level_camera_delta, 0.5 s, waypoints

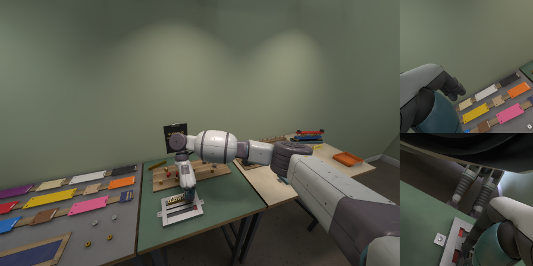R -46 556 408, 2 100 -3, 18 -3 -98, 4, tips 22 41 154, 24 75 155, 9 54 89. L -508 119 182, 0 100 0, 35 0 -94, 119, tips 22 14 152, 30 -130 154, 6 -130 154. Camera 597, 0 48 88, 100 0 0

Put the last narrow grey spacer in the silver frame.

R499491500500500500496t499502499i500498499m500500500 L500500500
